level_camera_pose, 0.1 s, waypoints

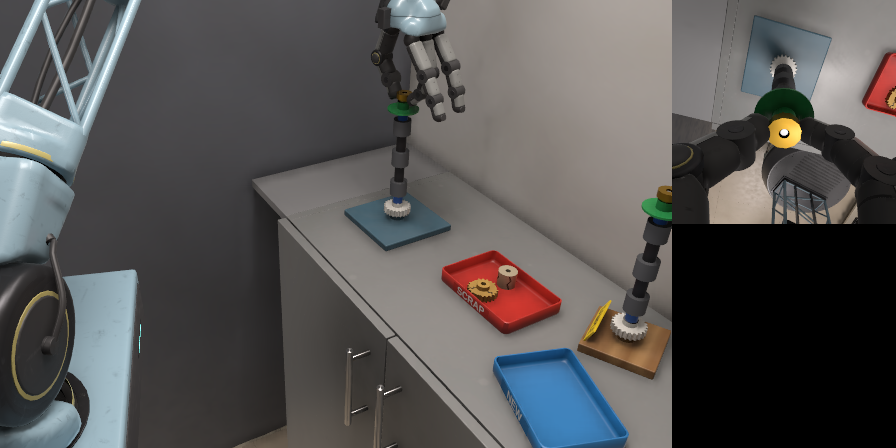R 122 441 1147, 1 100 0, 67 0 -74, 19, tips 0 -22 175, 30 96 176, 0 20 178, -30 105 172. Camera 1514, 0 53 85, 100 -1 0
R530610537501600500567500426019t500500500i500500500m500500500r500500500

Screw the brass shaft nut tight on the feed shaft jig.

R530610537501600500559500419004t500531485i500499500m500454473r500497502
